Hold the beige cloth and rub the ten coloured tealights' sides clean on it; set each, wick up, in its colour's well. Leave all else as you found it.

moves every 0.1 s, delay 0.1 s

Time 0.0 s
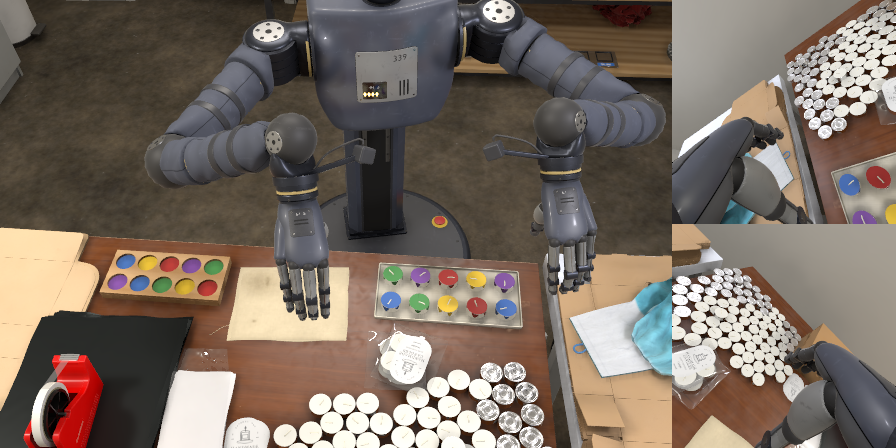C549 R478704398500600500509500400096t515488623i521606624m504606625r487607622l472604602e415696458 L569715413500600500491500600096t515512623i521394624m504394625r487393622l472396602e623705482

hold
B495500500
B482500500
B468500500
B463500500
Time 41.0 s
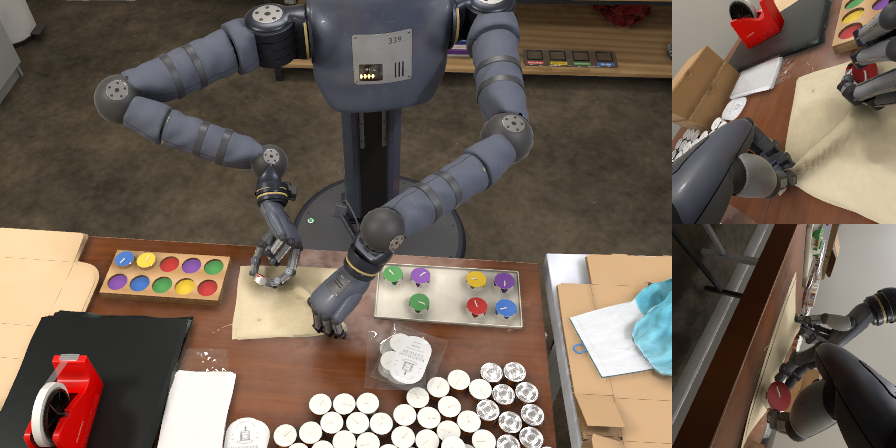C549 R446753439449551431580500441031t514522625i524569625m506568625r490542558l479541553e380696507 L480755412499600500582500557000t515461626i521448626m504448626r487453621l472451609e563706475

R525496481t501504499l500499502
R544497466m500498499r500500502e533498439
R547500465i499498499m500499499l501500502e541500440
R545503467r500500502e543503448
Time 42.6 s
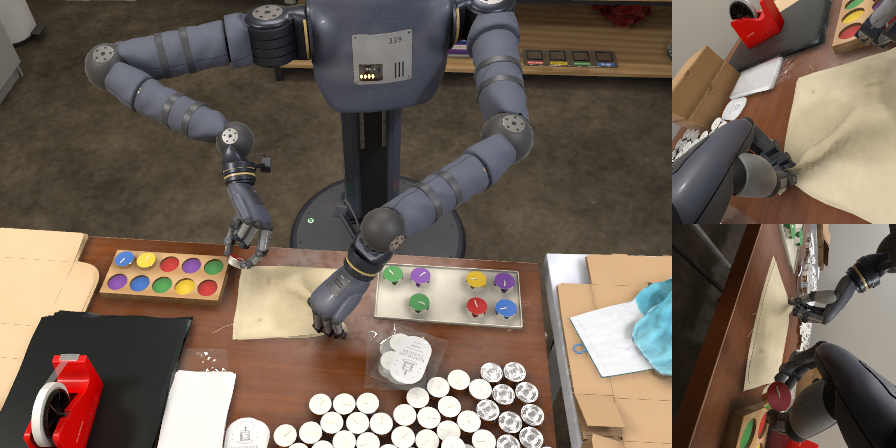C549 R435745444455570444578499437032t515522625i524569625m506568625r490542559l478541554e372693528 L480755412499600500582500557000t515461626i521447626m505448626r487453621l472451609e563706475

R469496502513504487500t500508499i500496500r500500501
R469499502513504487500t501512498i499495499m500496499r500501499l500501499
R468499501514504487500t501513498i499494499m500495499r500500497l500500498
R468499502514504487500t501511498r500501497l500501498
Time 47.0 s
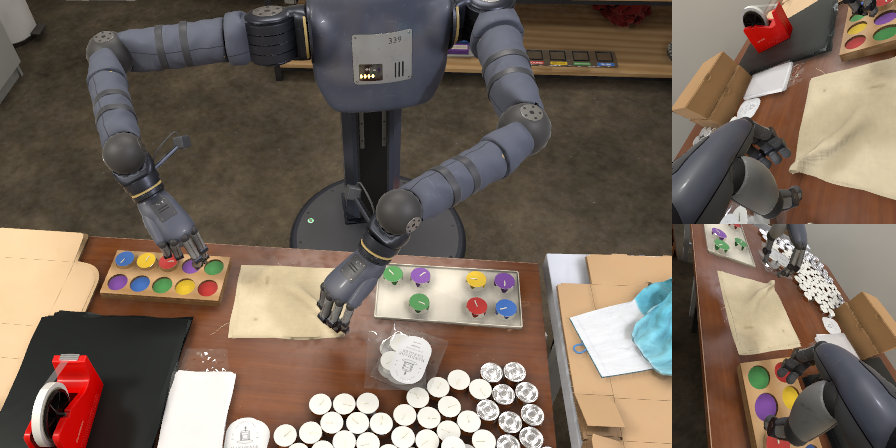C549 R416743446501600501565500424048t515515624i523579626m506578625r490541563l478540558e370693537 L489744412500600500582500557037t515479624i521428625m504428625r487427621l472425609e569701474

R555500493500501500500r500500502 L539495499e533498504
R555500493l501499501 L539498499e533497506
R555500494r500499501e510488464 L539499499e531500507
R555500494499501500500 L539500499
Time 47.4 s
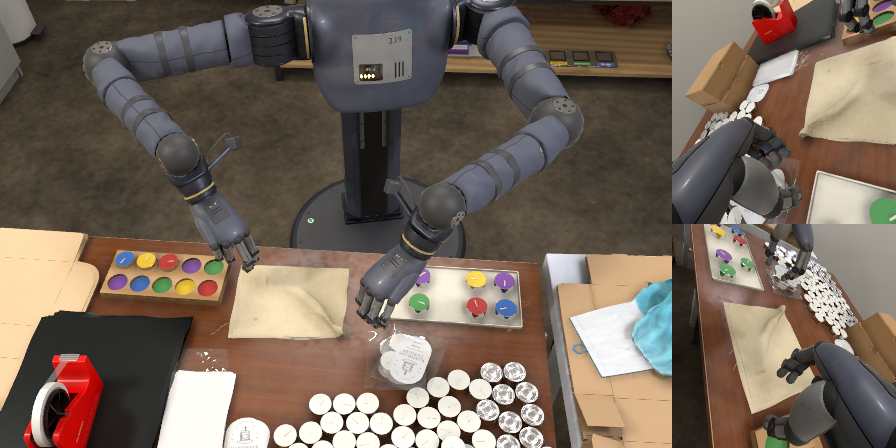C549 R440743443501600501564501423048t515515624i523578626m506578625r490541566l479539559e373691524 L505742411499600500582501557037t515479624i521428625m504428625r487427621l472425609e584700476

R555499494 L540500499
R555501494 L540500499
R554500493500501500500 L539501499
R555500494e531489454 L539500498
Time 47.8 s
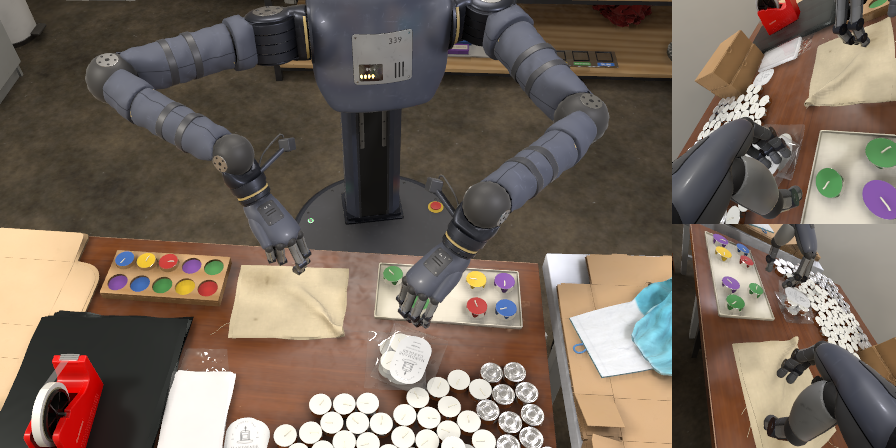C549 R464743441500600501564500423048t515515624i523578626m506578625r490540566l479539560e380686506 L523742411499600500582501557037t515479624i521428625m504428625r487427621l472425609e596701480

R555500494e533488457 L539499498
R554500494 L539499499
R554500493499501500500 L539500499
R555500493 L538500499e519497511
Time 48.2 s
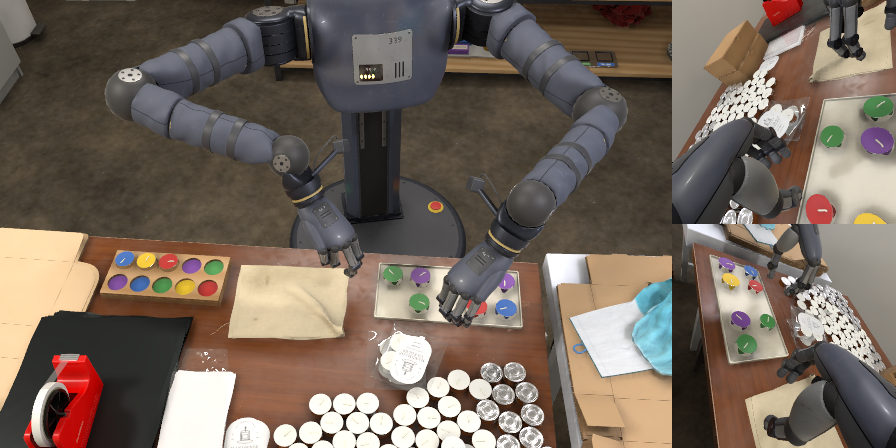C549 R488743439500600501563500422048t515515624i523578626m506578625r490540566l479539560e395682487 L540741411499600500582501557037t515479624i521428625m504428625r487427621l472425609e606702485

R555500494500501500500 L537500499
R554502494e547497471 L532499499
R553506494499501500500e550501474 L524501500
R542512495e541506481 L514500499
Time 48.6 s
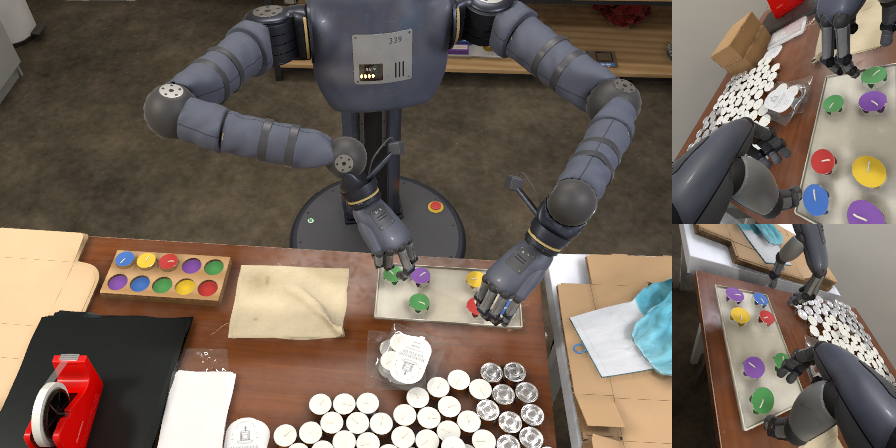C549 R512744436500600501562501422048t515515624i523578626m506578625r490540566l479539560e416680473 L555742411499600500582501557037t515479624i521428625m504428625r487427621l472425609e614702490

R527518497
R512516498 L500499500
hold
hold
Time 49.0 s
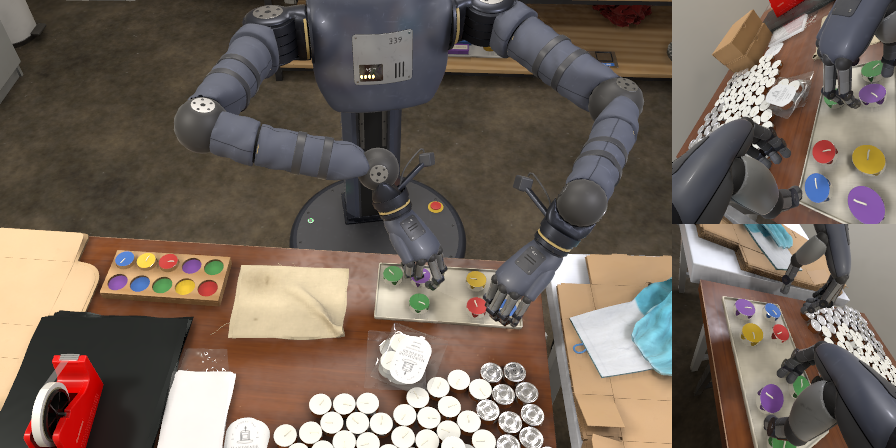C549 R522750435500600500562500421048t515515624i523578626m506578625r490540566l479539560e429684467 L557742411499600500582500557037t515479624i521428625m504428625r487427621l472425609e615702491

R500500501
hold
hold
R499507500t500502500i500497500m500498500 Lt500497500i500502500m500501500r500501500l500502500
R499513500t500505500i500494500m500495500 Lt500495500i500505500m500504500r500505500l500505500
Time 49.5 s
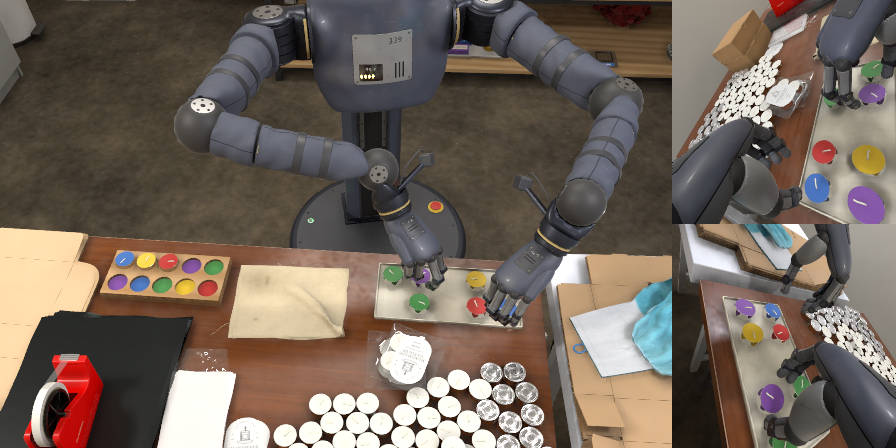C549 R522750435500600500562500421048t515515624i523578626m506578625r490540566l479539560e429684467 L557742411500600500582500557037t515479624i521428625m504428625r487427621l472425609e615702491

R499511500t500505500i500493500 Lt500495500
R500504500t500505500i500493500m500495500 Lt500499500i500501500m500499501
Rt500504500m500495500 Lt500494499i500503499m500501500
Rt500504500 Lt500499500i500501500m500502500
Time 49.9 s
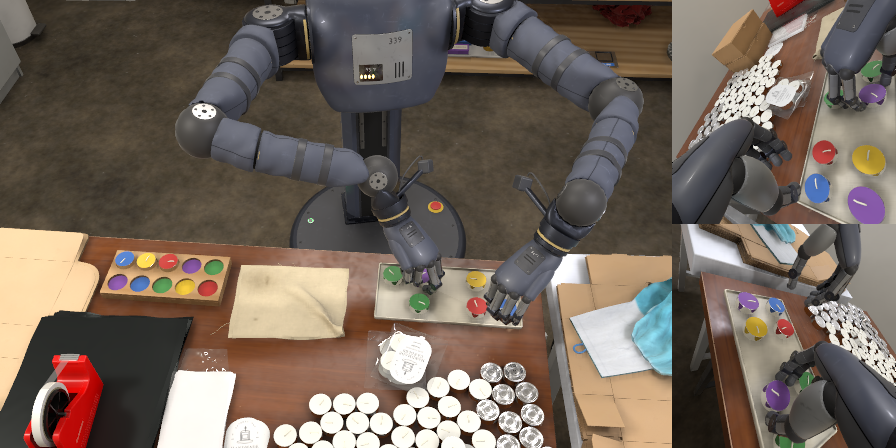C549 R522754435500600500562500421037t515520625i523571626m506573625r490540566l479539560e429687467 L557742411500600500582500557028t515475624i521432625m504431625r487432621l472430609e615702491

Ri500496499m500499499 Lt500496499i500503499m500502499
Rt501509498i499493498m500498499r500501498l500501498 L498500500t501492498i500505499m500503499
Rt502515496i499490497m500495498r500500497l500500497 L489500500t500502500i500499500m500501500
R500498500t502514497i499492498m500496499r500500497l501500497 L478500501
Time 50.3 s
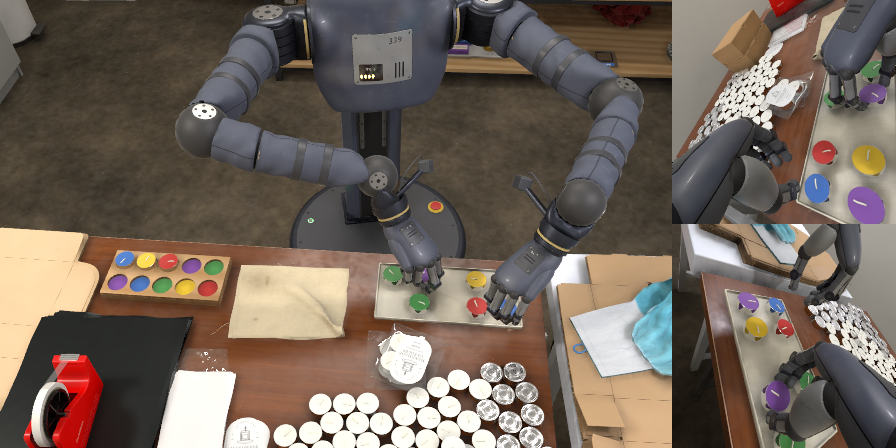C549 R522754435500600500562500421033t515522625i524569626m506570625r490540565l479539559e429687467 L557742411499600500582500557021t515470623i521435624m504432625r487432621l472430609e615702491

R499493500499500501500i499489498m500496499r500500497l501500497 L466500501
R498486501497499503500r500500497 L458499501
R492481500493498508500t502512498r500500497l500500498 L455499501
R484479498489497511500t502510498i499491498m500498500r500500497l500500498e499476504 L455500501500501500500e475496486
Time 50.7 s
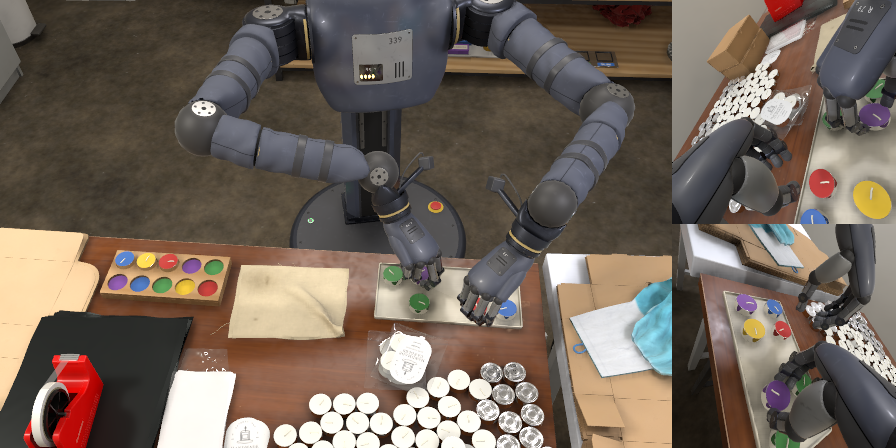C549 R521751435498600498562500422030t515523624i524569626m506568624r490540561l479539555e429685467 L543742411499600500582500557026t515474624i521433625m504433625r487432621l472430609e609702487

R475485497488496513500t502509498i499493498m500499500l500500498 L455500501
R468492495487496513500t502507499m500501500r500501498l500501498 L454499501
R462498493487496513500t501505499i499494499 L454500501
R458501493487496514500r499502500l500501500e480492510 L454500501499501500500
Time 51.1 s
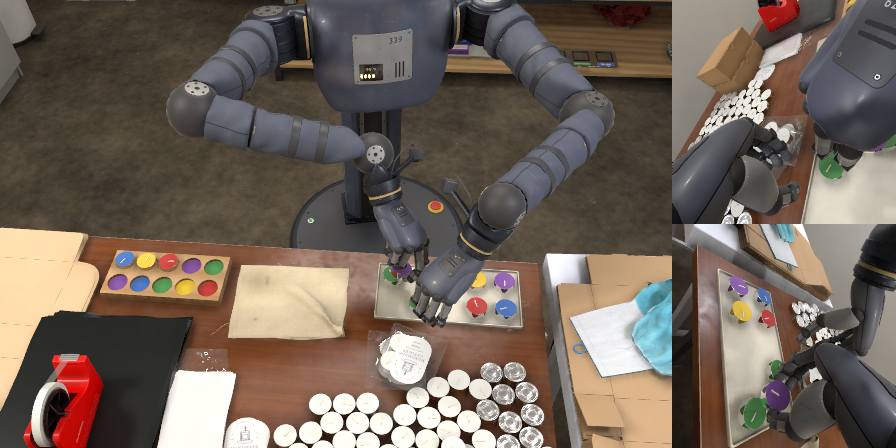C549 R511744433481596479566497425031t515522624i524569626m506568625r491540558l479540553e426677469 L524742411500600501583500556026t515474624i521433625m504433625r487432621l472430609e597701481

R457501493487496514500t501506499m500499500e479493511 L455500501
R458501493487496514500t502507499e479496511 L455500501
R457502493487496514500e478499512 L454500501500501500500
R458503493487496514500r500500499e478501512 L455502501
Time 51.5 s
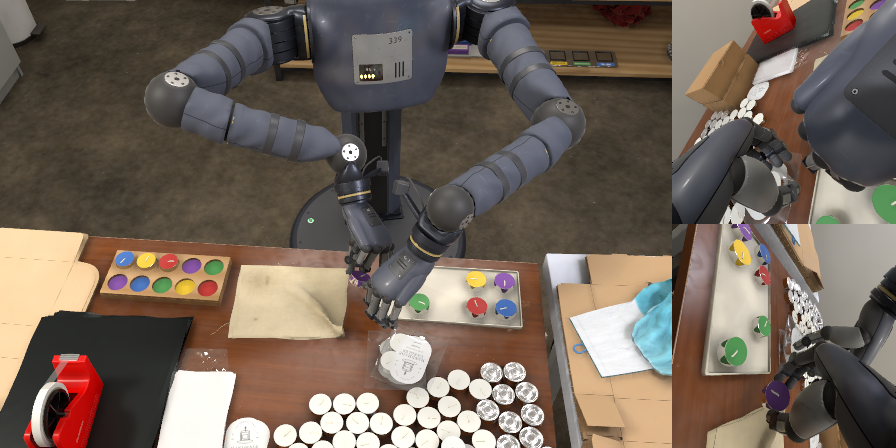C549 R492744428465584459572496430031t515522624i524569626m506568624r490542558l479541553e416674474 L504742411500600500583500556026t515474624i521433625m504433625r487432621l472430609e583700476

R460504493487496513500t501506499e479504512 L457508501
R463504494488496513500 L460515501e464499498
R468505495488496513500t501505499r500500501e482513510 L471524501e472502499
R475505496489496512500m500501500l500500501e485519507 L483527500e483507500
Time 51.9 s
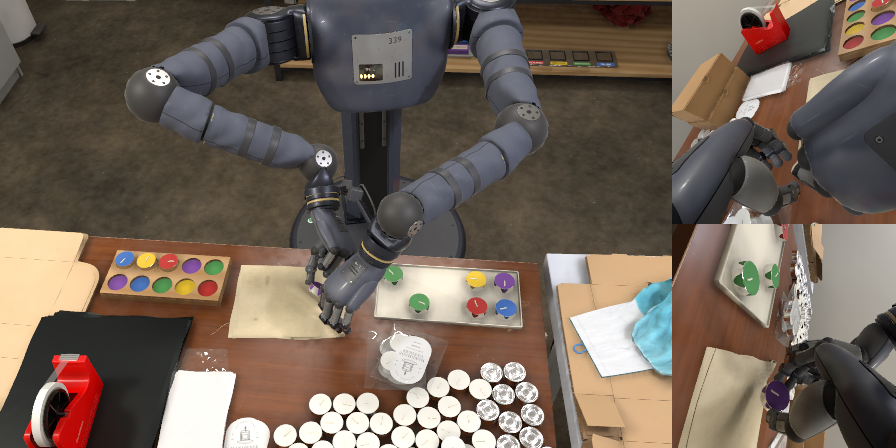C549 R474745424453567442576498436031t515522624i524569626m506568625r490542558l478541553e407676479 L485745411500600501584500555026t515474624i521433625m504433625r487432621l472430609e566700474

R486506498492498509500e492519503 L493524500
R496507499495499505500t501506499m501500500e496516500 L498516500
R500508500t501508499i499493498m500499500e499514499 L500508500
R500510500t502509499m500498500r500501499l501500499e500513499
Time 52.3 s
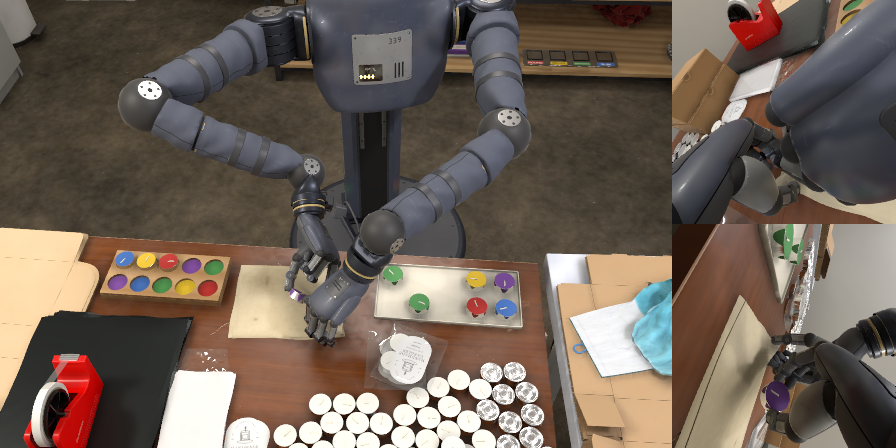C549 R467747423448552433579500439032t515522624i524569626m506569625r490542559l478541554e402683481 L480755410500600500584500555026t515474624i521433625m504433625r487432621l472430609e561703474

R500512500i499492498r500501498l500501498 Lt500497500r500505500l500505500
R500512500 Lt501493499i500503500m500501500
R500507500t501508499i498493499 Lt501491498m500502499
Rt500507499i499494499 Lt501494499i500503500m500502500r500502500l500502500
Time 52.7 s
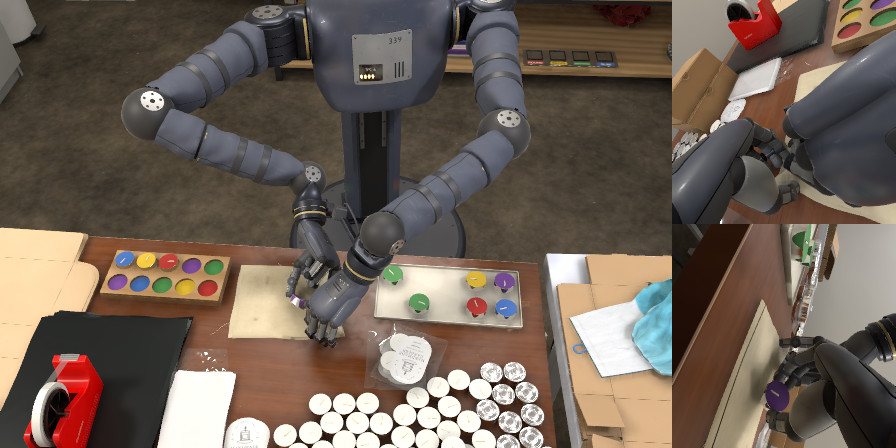C549 R467752423448552432579500439031t515522624i525568626m506568625r490543558l478541552e402688480 L480755410500600500584500555023t515471624i521433625m504433625r487436621l472434609e561703474

Rt500506499r500499501l501499501 Lt500499500r500502500l500502500
Rt501505499r500499502l501499502 Lt499502501
Ri499495499m500501500r500499503l501499503 Lm500501500r500502500l500502500
Rt501504500r500499503
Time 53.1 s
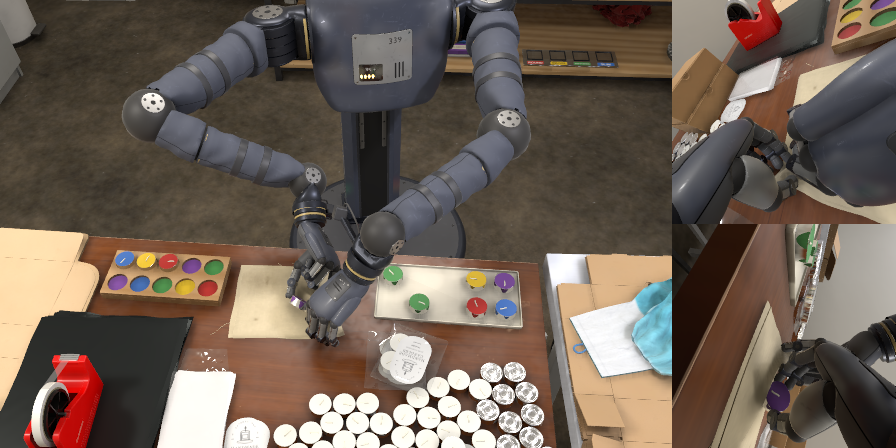C549 R467752423448552432579500439031t514522624i524568626m506568625r490542558l478541553e402688480 L480755411500600500584500555017t516467623i521435625m504435625r487438621l472437609e561704474

Rr500499503l500499502 Lt500501500
R498500501t502505499m500499500l500499502 Lm500501500r500501500l500501500
R485501512t502505499e483505514 Lt500495499i500504499m500502500
R470501525e465510531 Lt501489497i500507498m500503499
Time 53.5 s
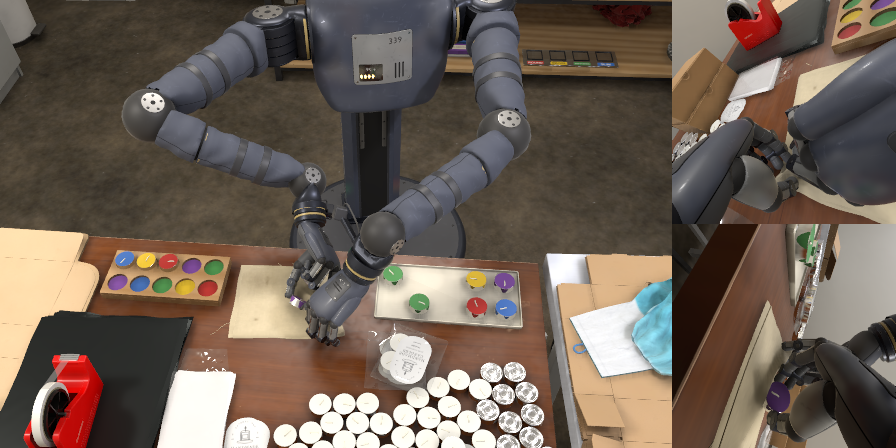C549 R467752423448552432579500439032t513521625i524568626m506568625r490541562l478540556e402688480 L480755411500600500584500555017t515468624i521436625m504436625r487440621l472438609e561704474

R460500532r500500501e456515545 Lt501486496i500508498m500504499
R458500533t501506500e457514554 Lm500504499r500501500l500501500
R459500533i500495499r500501500e460509559 Lt501493498i500504500r500502500l500502500
R463500530t501506499r500500499e469508559 Li500504499m500502500
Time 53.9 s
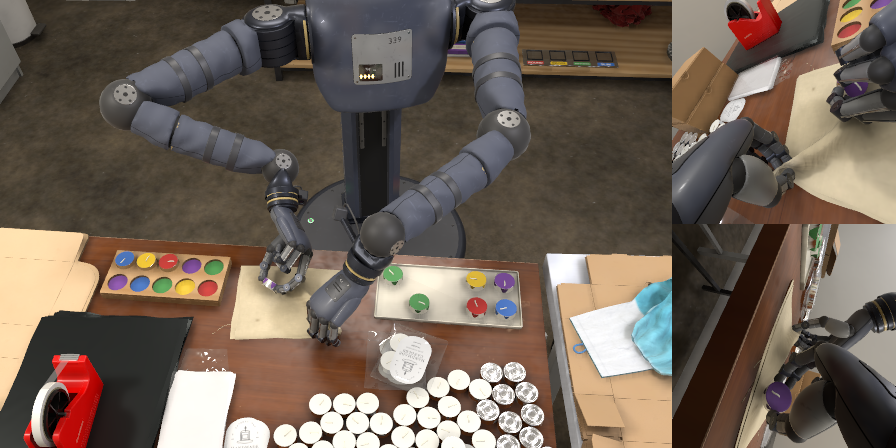C549 R451753435448552432579500439032t514521624i524568626m506568625r490540563l478539557e385693498 L480756411500600500584500555002t516458621i521442624m504440624r487441621l472439609e561704474

R491497507t501505499e491506518 Lt501494498i499505499m500503500r500502500l501502500
R524495480t501504499e518502466 Lt501493498r500502500l501502500
R543497464i499496499m500501500r500500501e533499441 Li499506498m500503499r500502500
R547500462l501500501e540498441 Li500506498m500503499r500502500l500502500
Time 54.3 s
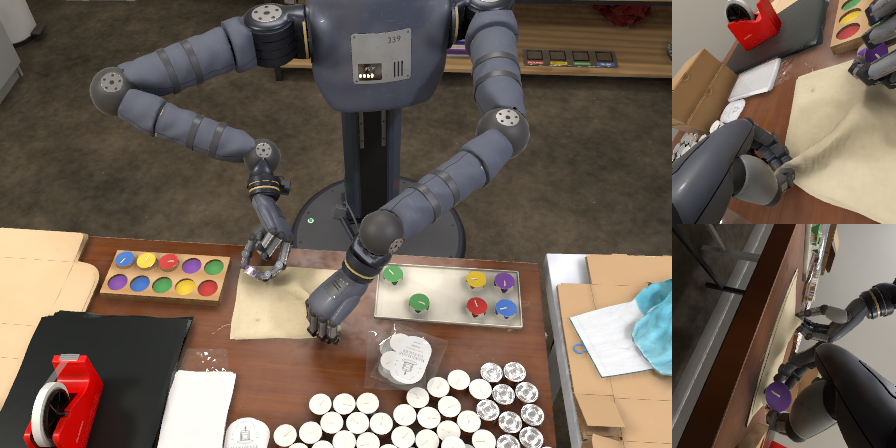C549 R447751439448552432579500439032t514521625i525568626m506568625r490541562l478539557e381696505 L480755411500600500584500555001t516457621i520442624m504442624r487443621l473441609e561703474

R545502465 Lt501492497r500502500
R540503469m500499500r500500501 Li500507498
R511503492t501506499i499495499
R477501519m500498500r500500499l500500499 Lm500503499l500501500
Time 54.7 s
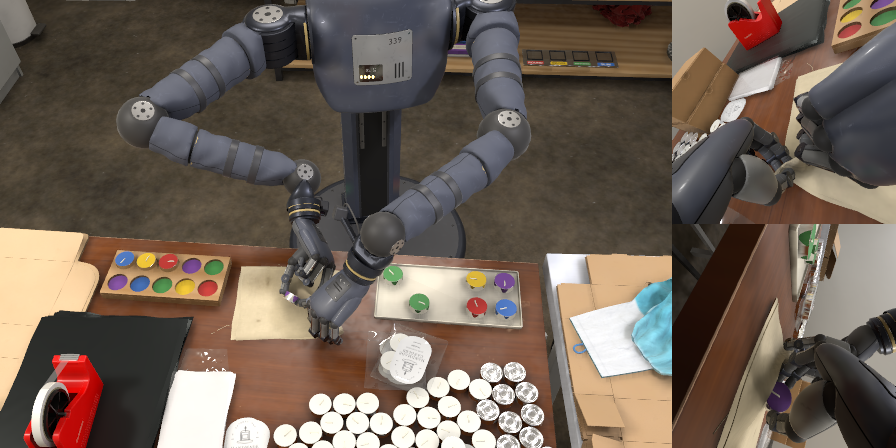C549 R466752424447552433579500439033t514521625i524568626m506569625r490541563l479539557e398696483 L480756410500600500584500555000t516457622i521442624m504442624r487445621l473443609e561704474

R457500535 Lt501491497
R453500537e460496551
R455501536m500499499 Lm501503499r500501500
R461500532t501505499 Li500508498
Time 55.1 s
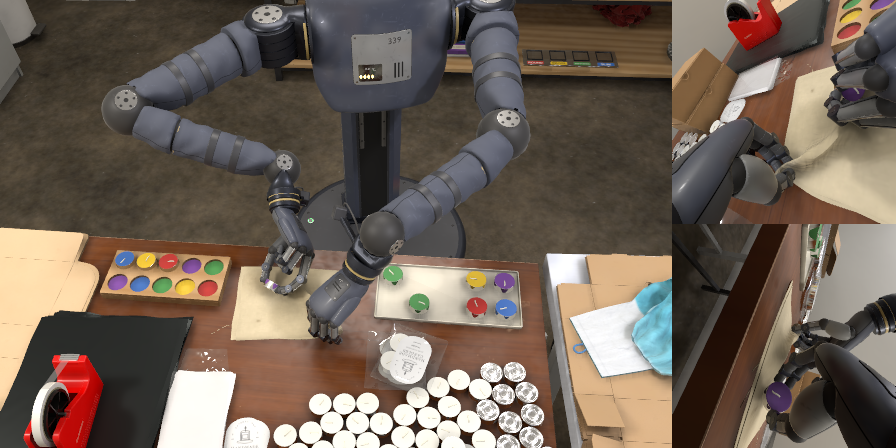C549 R452753435448552432579500439032t514521624i524568626m506568625r490541562l479539557e385696498 L480755411500600500584500555000t516457622i521442625m504443624r487446621l473444609e561703474

R490498509
R524495481 Lm500504499l500501500
R543497464t501508499i499494499 Lt500490496i499508497r500501500
R546500462t501509499m500498500r500501498l500501498e541498441 Lm500504499
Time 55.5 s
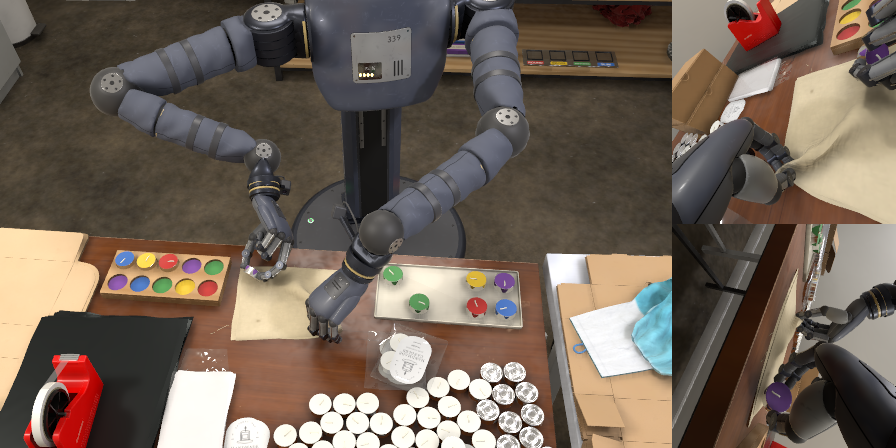C549 R447752439448552432579499439032t514521624i524568626m506568625r490541562l479539556e381696505 L480755411500600500584500555000t516458622i521442625m504443624r487447621l472444609e561703474

R545502465 Li499508497l500501500
R540503468r500500497
R511503492t501507499m500499499r500500498l500501499 Lt501489496
R476501519t501506500i499495499m500499500r499500500
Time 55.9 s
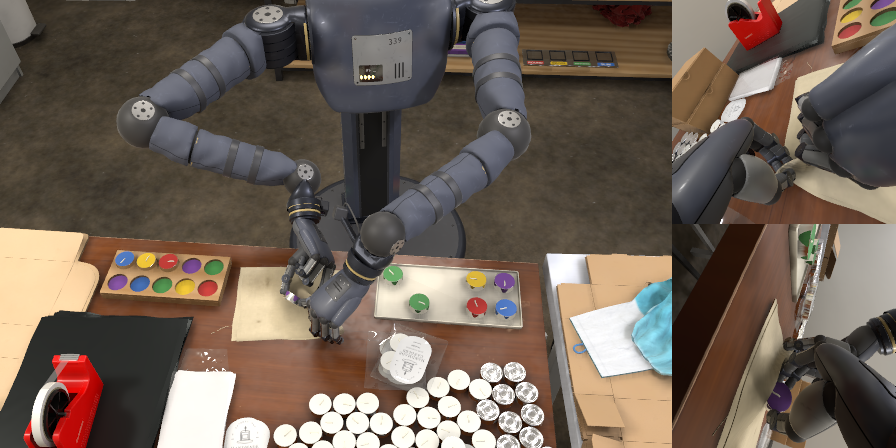C549 R466752423447552432579500439031t514522624i524568626m506568625r490541560l478540555e399696483 L480755410500600500584500555000t516458622i521442625m504444625r487447621l472445609e561704474

R457500535t501505500l501500501
R454501537t501504499r500500502l501499502e459497551 Li500509497m500504498
R455501536502500499500t501505499r500500502
R458498533505500497500i500495499r500499502l500499502 Lr500501500
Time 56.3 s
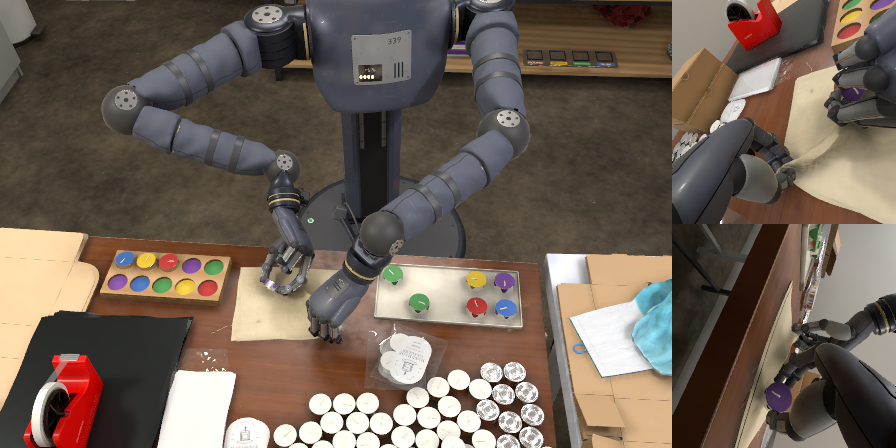C549 R452753435448552432579500439032t514521625i524568626m506569625r490541560l479540555e385696498 L480755411500600500584500555000t516458622i521442625m504444625r487447621l472446609e561704474

R470486521509501493500r500499502
R483474507512503489500t501505500
R488473500513504487500r500500502l501500501
R484480499513504487500i499496499
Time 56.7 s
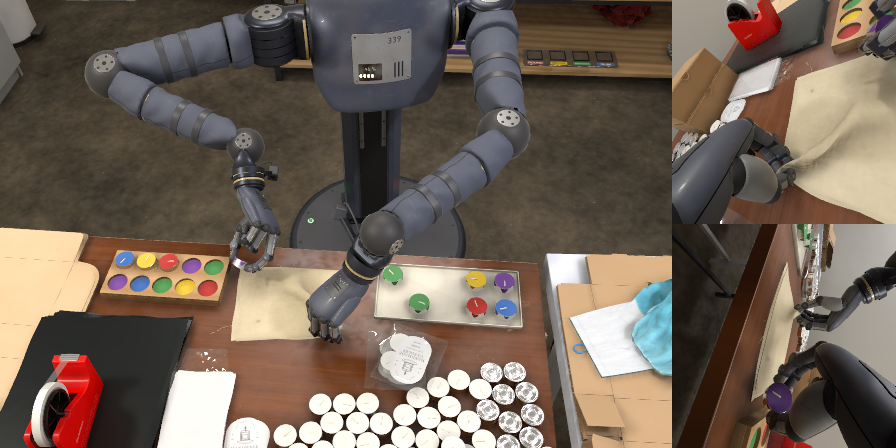C549 R438748444452564440578500437032t514521625i524567626m506569625r490540563l478539557e373693522 L480755411500600500584500555000t516458622i521442625m504444625r487448621l472446609e561703474

R478489499513503487500t501505499m500499500
R476495500513503486500l500500501
R477498500514504486500
R477499500514504487500
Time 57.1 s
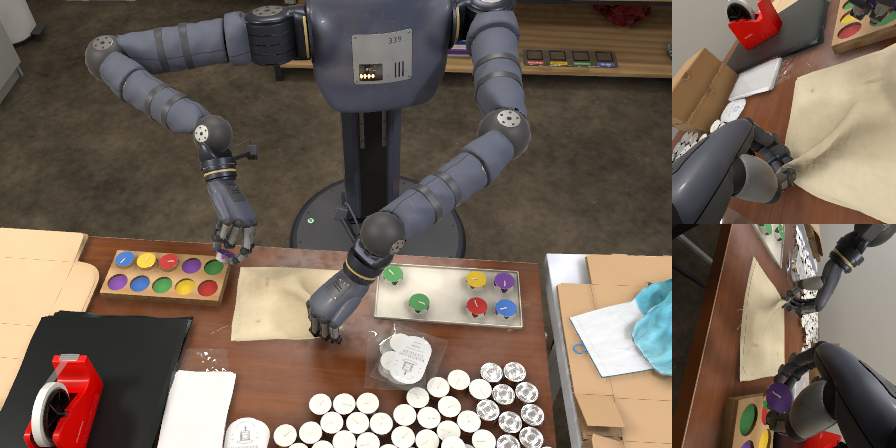C549 R430743444464583457574497433032t514521625i524567626m506568626r490540564l479539558e371693534 L480755411500600500584500555000t516458622i521442625m504444625r487448621l472446609e561703474

R477499500513504487500
R476499500513504486500
R476500500514503487500
R477502500514503487500
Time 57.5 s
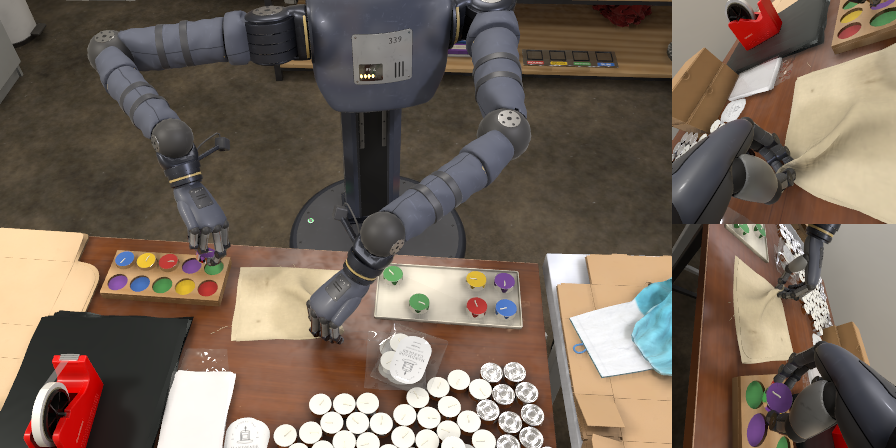C549 R421743445480595476570497428032t514521625i524567626m506568626r490540564l479539559e370694540 L480755411500600500584500555000t516458622i521442625m504444625r487448621l472446609e561703474

R480504500513503487500
R482507500512503487500
R489509500508502492500
R497508500504501497500
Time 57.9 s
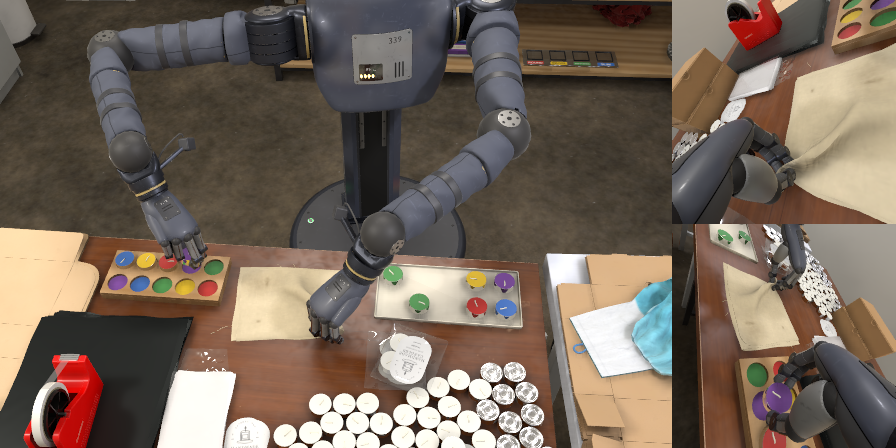C549 R412744446498600496566498425032t514521625i524567626m506568626r490540564l479539559e370694539 L480755411500600500584500555000t516458622i521442625m504444625r487448621l472446609e561703474

R501505500
hold
hold
hold
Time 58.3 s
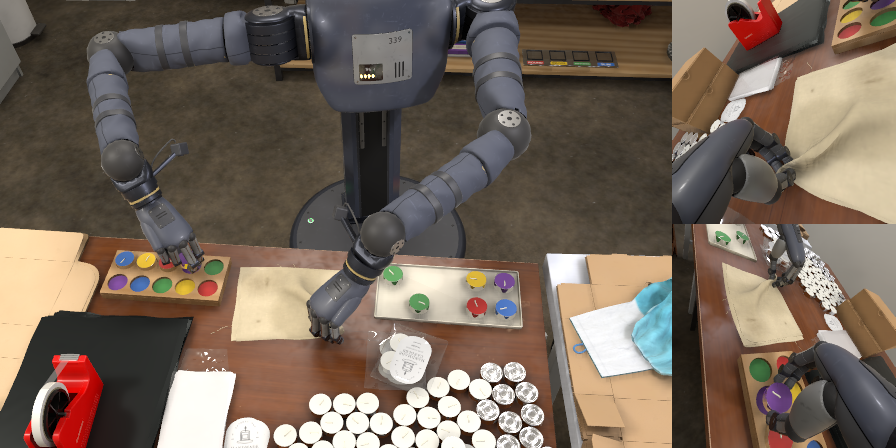C549 R411747446501600500566499424032t514521625i524567626m506568626r490540564l479539559e370694538 L480755410500600500584500555000t516458622i521442625m504444625r487448621l472446609e561703474

R508493495
R517488488501501499500
R530490479503502498500
R540497471504502497500
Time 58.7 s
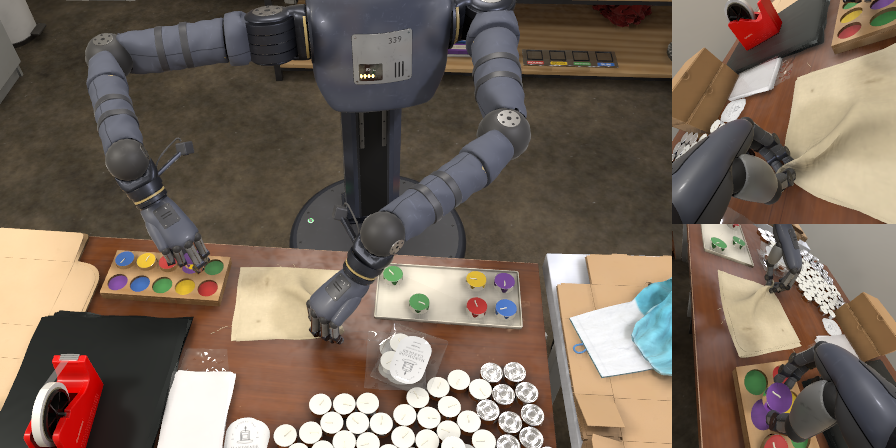C549 R416744442502600501565499424032t514521625i524567626m506568626r490540564l479539559e371693534 L480755411500600500584500555000t516458622i521442625m504444625r487448621l472446609e561703474

R545501468504502497500e513486452
R546501468503502498500e516485452
R545501469502502498500e520485453
R543505471503501497500e522489456
